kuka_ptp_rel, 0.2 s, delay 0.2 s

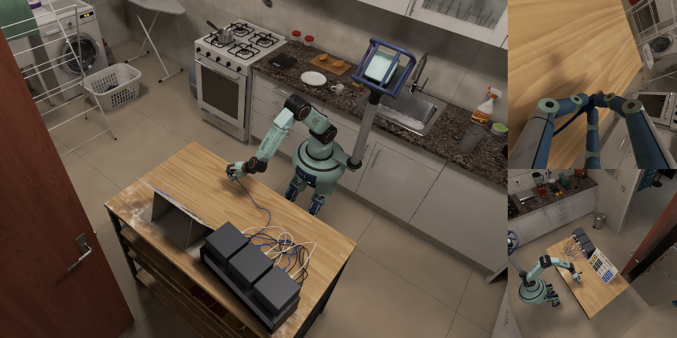R joints 12 31 111 108 -43 15, 450 -276 95, 5 -70 -71, -85 -41 34, 13, tips 0 -15 146, 10 6 144, -14 9 146. Torso joints 291. Base. Camera 1480 641 1574, -56 -41 -72, -64 77 6

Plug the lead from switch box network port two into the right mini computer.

PTP_REL {A1 -0.19, A2 -0.05, A3 0.07, A4 0.01, A5 -0.16, A6 0.13}
GRIP(8.7)
SET_base({forward 0.0, left -19.2, turn_left 0.00})
